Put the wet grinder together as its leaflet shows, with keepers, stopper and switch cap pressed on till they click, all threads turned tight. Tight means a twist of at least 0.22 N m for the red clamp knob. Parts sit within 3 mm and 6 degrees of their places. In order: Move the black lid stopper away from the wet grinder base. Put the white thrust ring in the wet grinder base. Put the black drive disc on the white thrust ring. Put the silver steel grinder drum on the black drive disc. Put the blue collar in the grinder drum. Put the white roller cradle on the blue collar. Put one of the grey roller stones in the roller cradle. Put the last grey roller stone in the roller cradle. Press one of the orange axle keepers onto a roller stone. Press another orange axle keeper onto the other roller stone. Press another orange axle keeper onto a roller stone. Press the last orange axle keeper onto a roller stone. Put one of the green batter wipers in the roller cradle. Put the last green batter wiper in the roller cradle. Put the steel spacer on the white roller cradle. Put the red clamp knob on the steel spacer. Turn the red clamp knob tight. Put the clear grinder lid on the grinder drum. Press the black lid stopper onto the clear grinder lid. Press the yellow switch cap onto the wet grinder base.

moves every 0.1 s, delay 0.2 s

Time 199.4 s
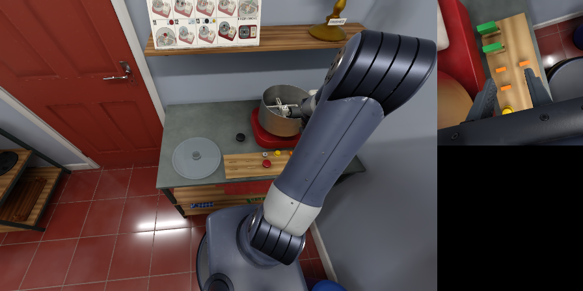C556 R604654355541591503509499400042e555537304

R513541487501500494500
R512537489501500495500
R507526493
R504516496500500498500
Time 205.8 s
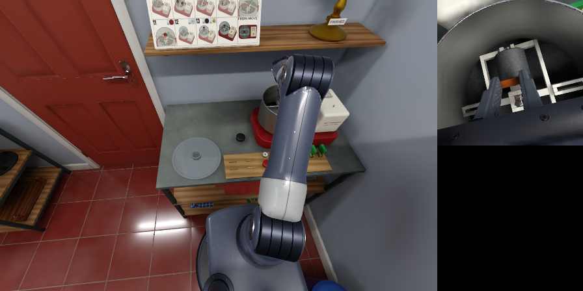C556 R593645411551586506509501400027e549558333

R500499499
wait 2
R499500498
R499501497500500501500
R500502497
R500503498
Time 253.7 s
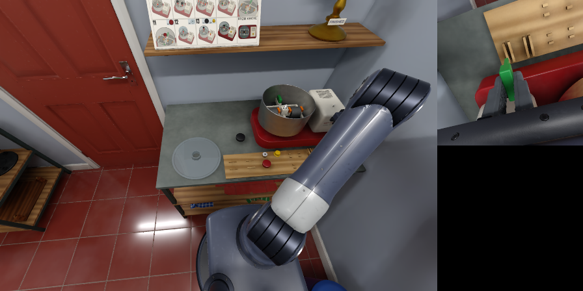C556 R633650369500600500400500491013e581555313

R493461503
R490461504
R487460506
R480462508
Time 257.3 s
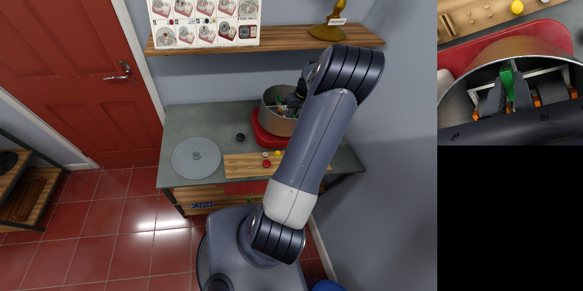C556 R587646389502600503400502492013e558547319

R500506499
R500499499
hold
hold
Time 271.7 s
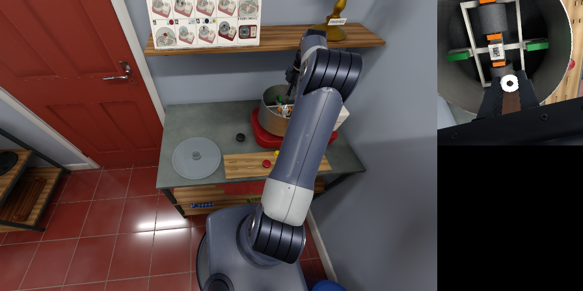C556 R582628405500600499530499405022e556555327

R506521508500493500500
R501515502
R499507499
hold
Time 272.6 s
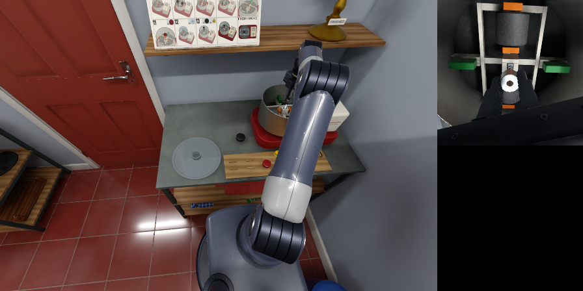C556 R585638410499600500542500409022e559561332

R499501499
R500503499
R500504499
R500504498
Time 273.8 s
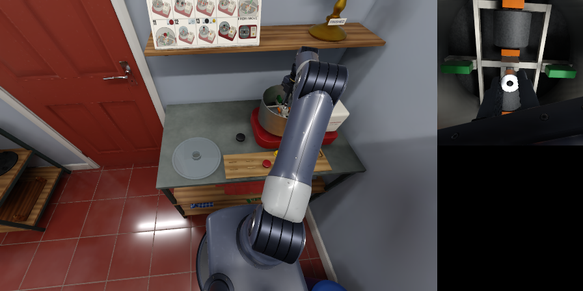C556 R585644410500600499543499410022e558562333

R500504499
R500504499
R500504499
R500504499
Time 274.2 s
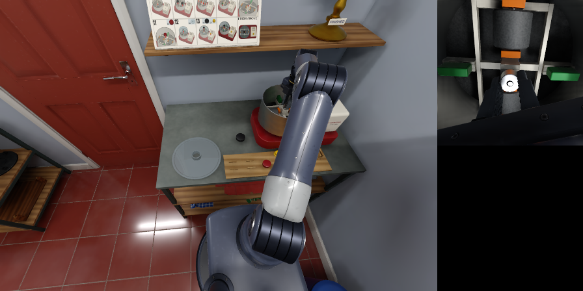C556 R585646410500600499543499410022e559563334

R500504499
R500503499
R500502499
hold
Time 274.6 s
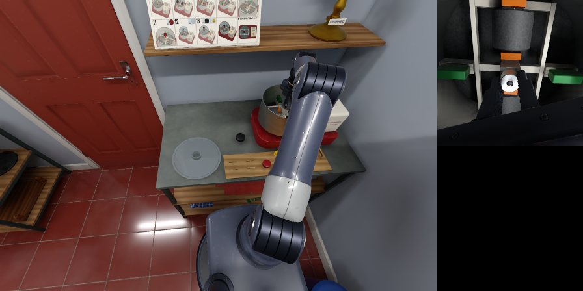C556 R585648410500600500543499410022e559564334

hold
R500499499
hold
hold
hold
R500499499500500500512
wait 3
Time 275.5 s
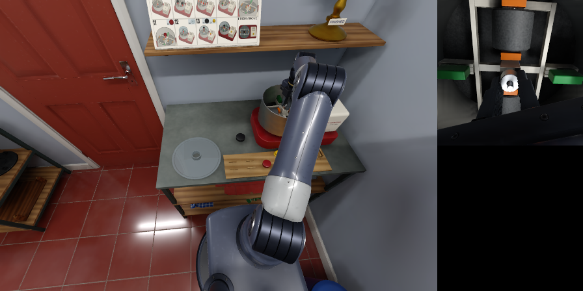C556 R585648410500600499543499410028e559564334

R500498499
R500493499
R500485498
R499478497
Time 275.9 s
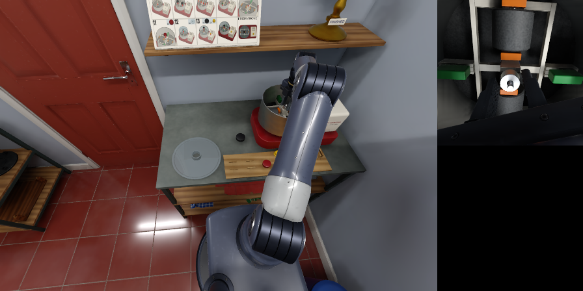C556 R585646410500600499543499410034e559563334

R497473494500500500524
R493474486
R491478480
R492484482
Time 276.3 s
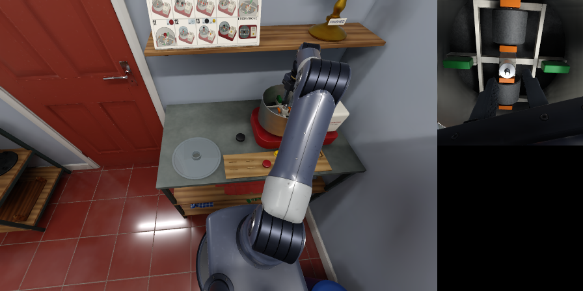C556 R583637407500600499543499410045e557558330

R493489484
R490489478500500500500
R486487471
R483489465
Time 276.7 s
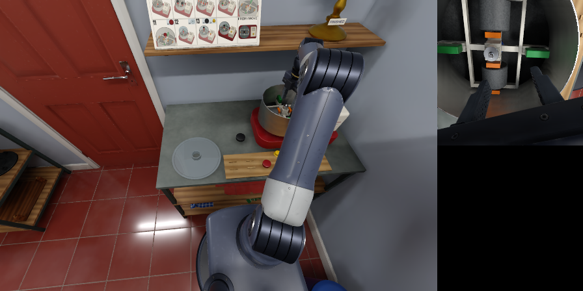C556 R580631399500600500543500410058e554549322

R483492465
R487495473
R491498480
R492502481
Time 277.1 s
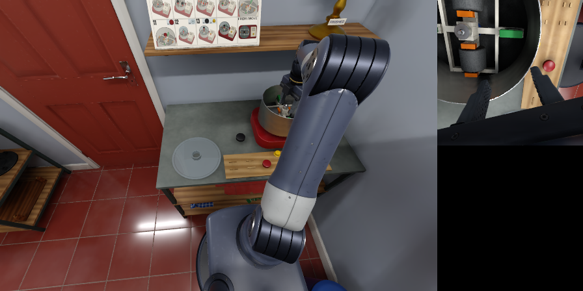C556 R573628384501600500543500410058e549539310

R490507477
R488516470
R487527466
R489536468
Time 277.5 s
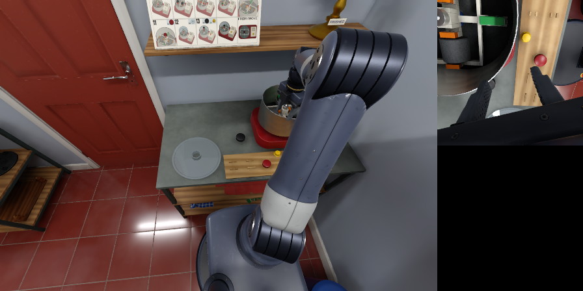C556 R568632375500600500543500410058e547535303

R491540472
R494537478
R496530484
R497528487
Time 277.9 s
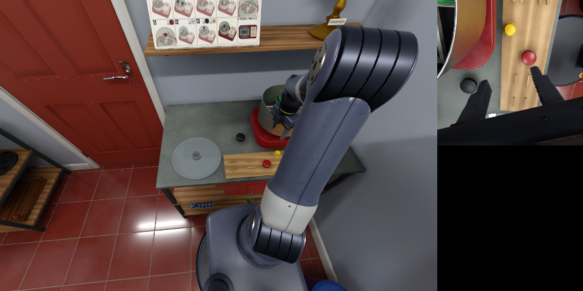C556 R564648363500600500543500410058e546534303

R498528487
R497535484
R496541482
R496541482
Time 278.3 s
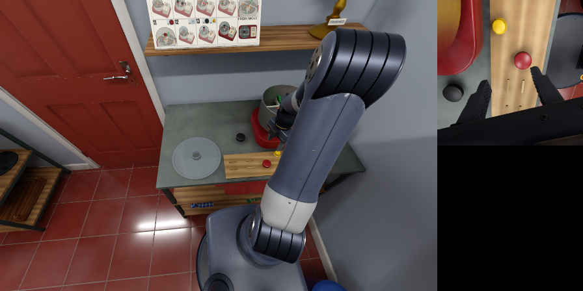C556 R563665356500600499543499410058e548537308

R498533486
R499524490
R499513494
R499505498
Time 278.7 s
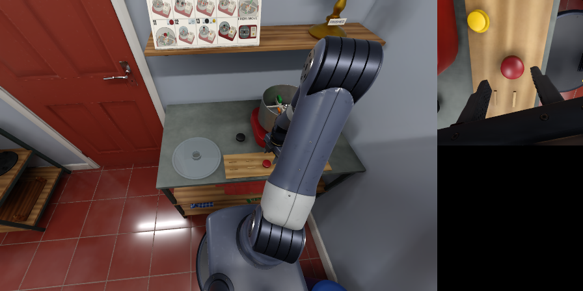C556 R562678351500600499543499410058e551543316

hold
hold
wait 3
R501500500
hold
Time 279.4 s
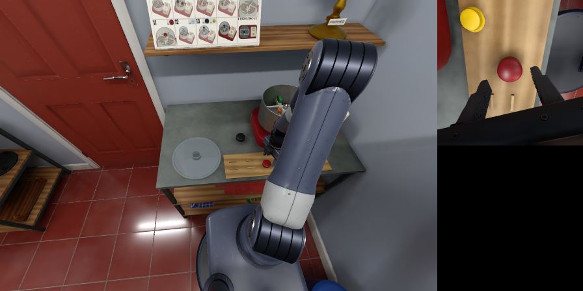C556 R562679351501600500543499410058e551544317

hold
hold
R499506499
R499512499
R499518499
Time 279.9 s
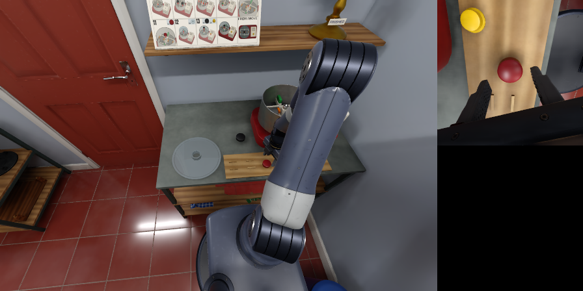C556 R562681351500600499543499410058e551545318

R498522499501500500500
R499520499
R500513499
R500506500
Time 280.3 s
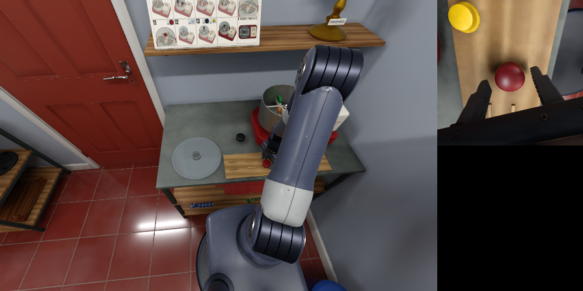C556 R561689350500600500543500410058e553551324

hold
hold
R500499499500500500472
hold
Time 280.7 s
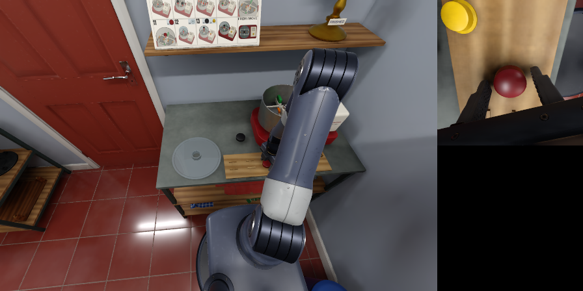C556 R561690351501600500543500410058e553552326

hold
hold
hold
hold
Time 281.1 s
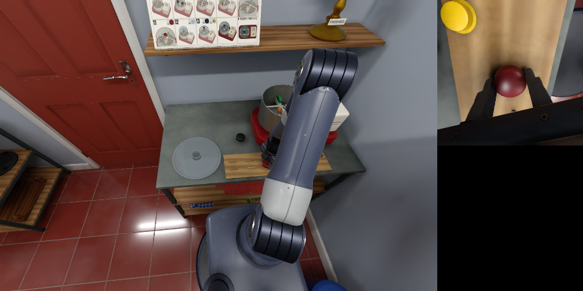C556 R561690351501600500543500410041e553552326

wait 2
R500493500
R501485500
R501476501
R501468504
R502463507
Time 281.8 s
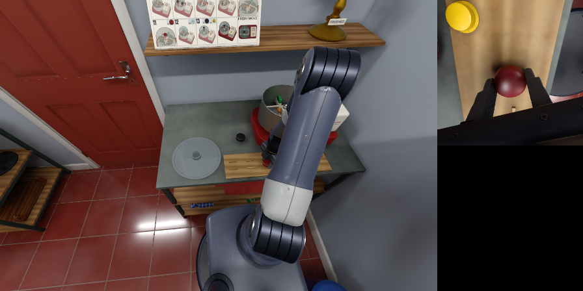C556 R561686351501600500543500410041e552547321

R503460509
R504457511
R504457512
R504464511
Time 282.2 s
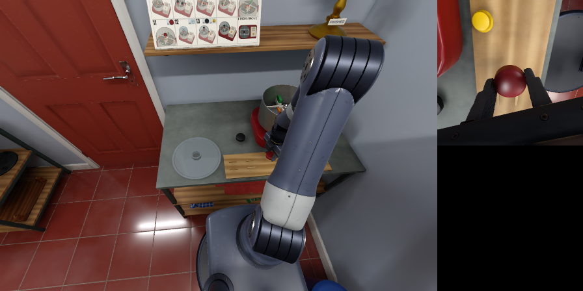C556 R562669354501600500543500410041e549538310

R504471510
R504471511
R505466514
R507460520
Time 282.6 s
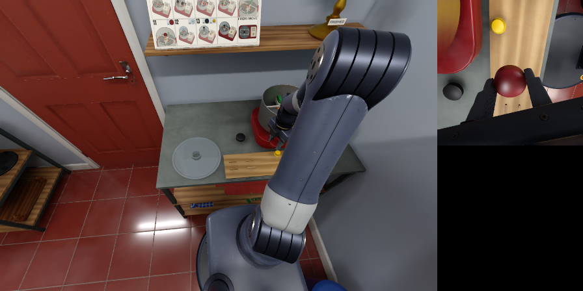C556 R564654359500600500543500410041e547534302

R509457527
R511462531
R513470531
R511482526
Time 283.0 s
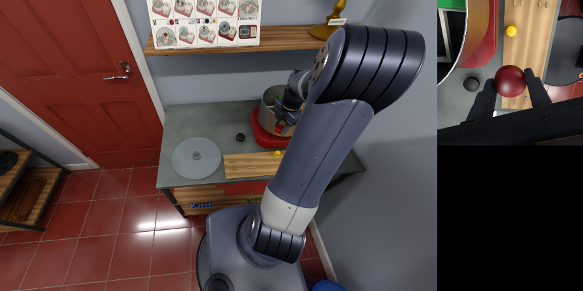C556 R567636369500600500543500410041e546534301

R509489521
R508493520
R510494524
R515495534
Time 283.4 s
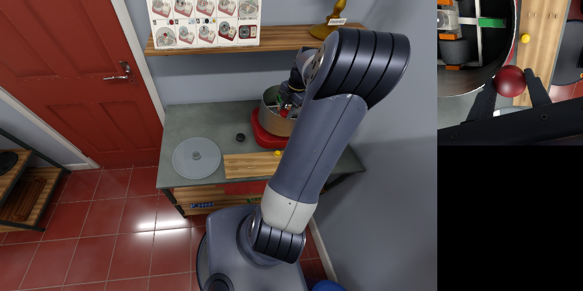C556 R572628380500600500543500410041e549537307

R518496541
R516501536
R512504526
R510505520
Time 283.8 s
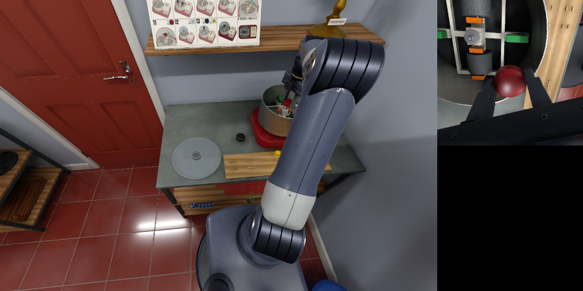C556 R578626396500600500543500410041e553547320

R510508518
R510516519
R510522519
R506521512
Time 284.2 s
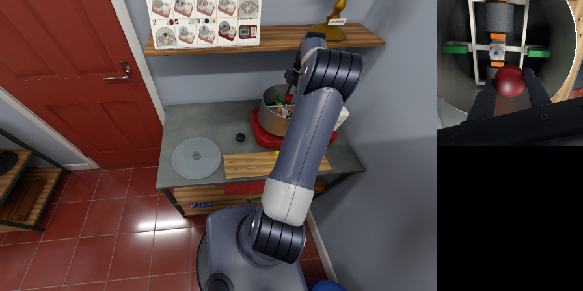C556 R583630405500600500543500410041e557556328

R502516504
R500508499
hold
hold
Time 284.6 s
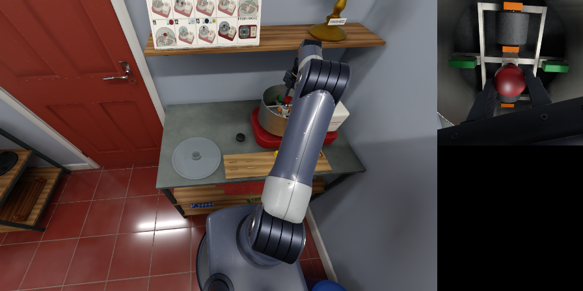C556 R585638410500600500543500410041e558561332

hold
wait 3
R499498498
hold
R500499499
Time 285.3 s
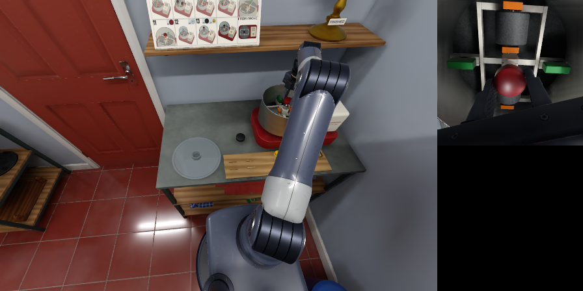C556 R585639410500600500543500410041e558560332

hold
hold
R500500499500500501500
R500501499
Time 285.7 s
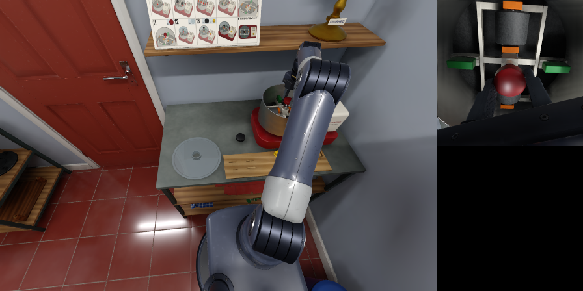C556 R585639410500600500543500410041e558560332

R500503499
R499503499
R499504499
R500504499
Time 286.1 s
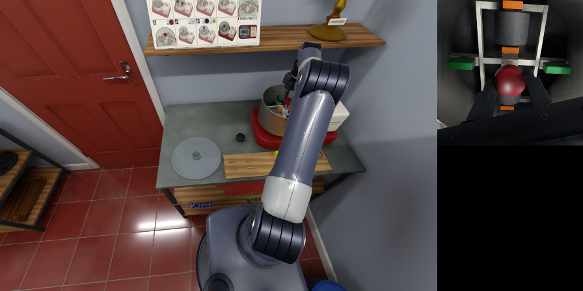C556 R585640410499600500543500410041e558561332

R500504499
R500504499
R500504498
R500499499
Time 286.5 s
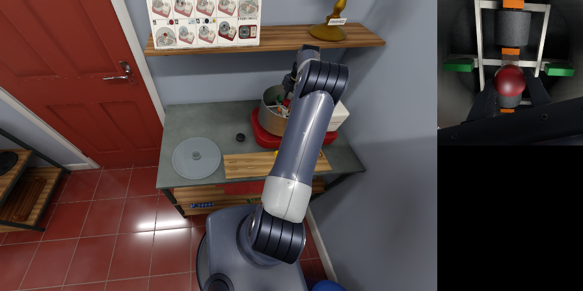C556 R585642410499600500543500410041e559562333

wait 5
R500499499500501500500
R500500499500510500500
R500501499500522500500
R500502499499533499500
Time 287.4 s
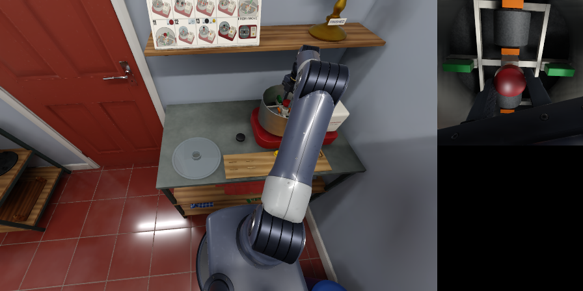C556 R585642410499600500537500407041e559562333

R500502499499541499500
R500502499499545499500
R500502498499546500500
R500502498499546500500
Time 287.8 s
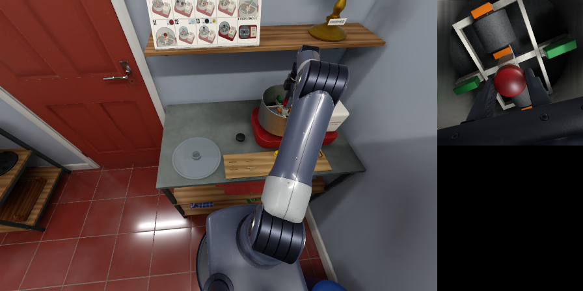C556 R585642410500600500480500402041e559562333

R500501498499546499500
R499502498499547499500
R499502498499547500500
R499501498499546500500
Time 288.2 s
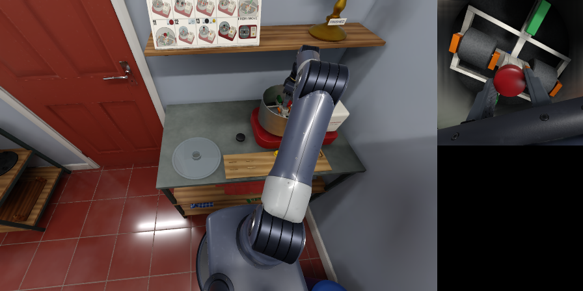C556 R585642410500600500422500438041e558562333

R499501498499545500500
R499502498499546500500
R499502498499547499500
R499502498499546499500
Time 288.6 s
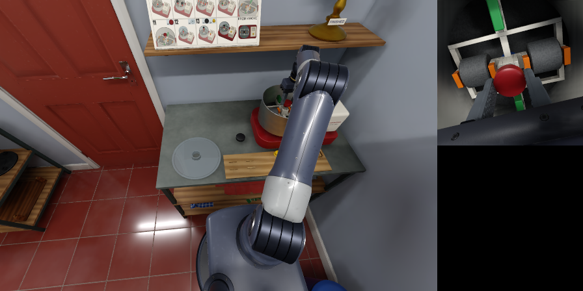C556 R585642410499600500401499512041e559562333

R499502498499546499500
R499502498499546499500
R498501498499546499500
R498501498499546499500
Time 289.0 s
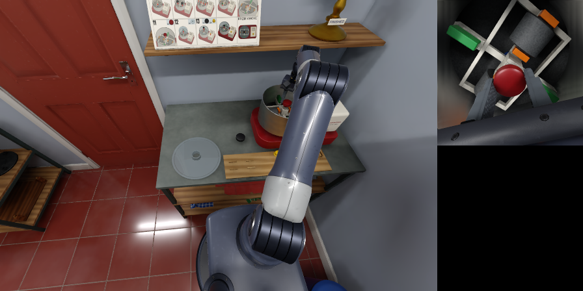C556 R585642410499600500425499566041e559562333

R498502498499546499500
R498502498499546499500
R498502498498545500500
R498501498498546500500
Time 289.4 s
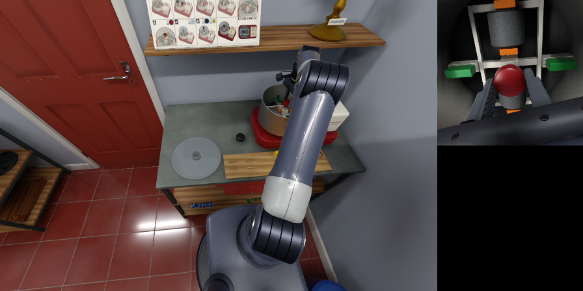C556 R585642410500600501485499599041e558561333

R498501498499546500500
R498502499499546500500
R498502499499547500500
R498501499499546500500
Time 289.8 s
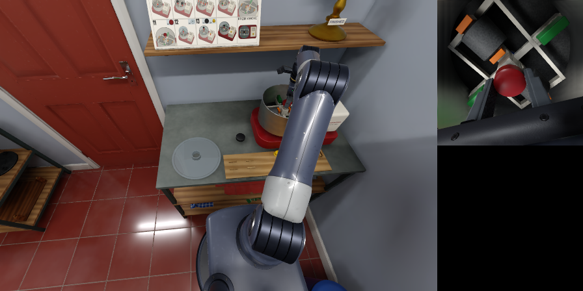C556 R585642410500600500560500580041e559562333

R498501499499545500500
R498501499499545500500
R498502499499543500500
R498502499500536500500
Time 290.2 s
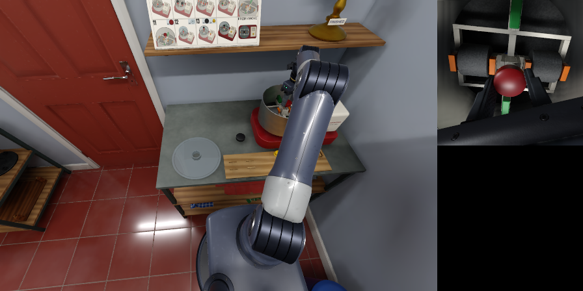C556 R585642410500600500595500532041e558562333

R499501499500525500500
R499501499499513500500
hold
R499501499500500500500
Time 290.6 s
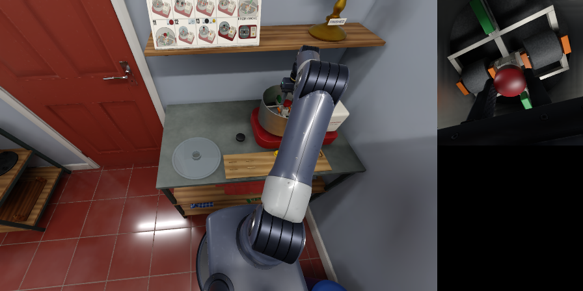C556 R585642410500600500600500493041e559562333

hold
hold
R499501499500500500510
R499501499500500500508
hold
